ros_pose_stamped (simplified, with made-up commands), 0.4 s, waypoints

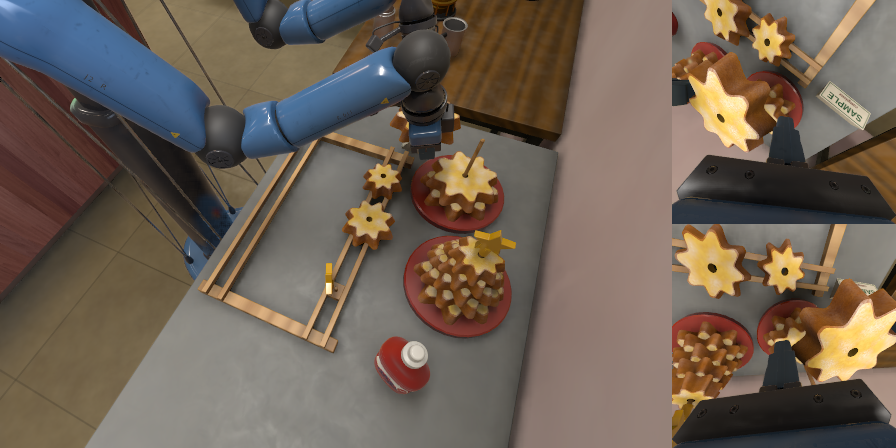R 588 9 198, 21 18 -96, -20 97 13, 0. L 557 156 195, 30 -30 -90, -20 91 -37, 0. Base. Camera 554 -456 712, -16 45 -88, 96 28 -3
right_pose: {position: {x: 0.5876, y: 0.0089, z: 0.1976}, orientation: {x: -0.094, y: 0.986, z: 0.079, w: 0.113}}
right_gripper: {position: 0.0000}
left_pose: {position: {x: 0.5568, y: 0.1564, z: 0.1947}, orientation: {x: -0.126, y: 0.967, z: -0.175, w: 0.135}}
left_gripper: {position: 0.0000}
base: {forward: 0.0000, left: 0.0000, turn_left: 0.000}

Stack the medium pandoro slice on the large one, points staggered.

right_pose: {position: {x: 0.6462, y: 0.0006, z: 0.2119}, orientation: {x: -0.012, y: 0.990, z: 0.072, w: 0.122}}
left_pose: {position: {x: 0.6399, y: 0.1478, z: 0.2091}, orientation: {x: -0.044, y: 0.974, z: -0.187, w: 0.120}}
base: {forward: 0.0001, left: 0.0002, turn_left: 0.000}
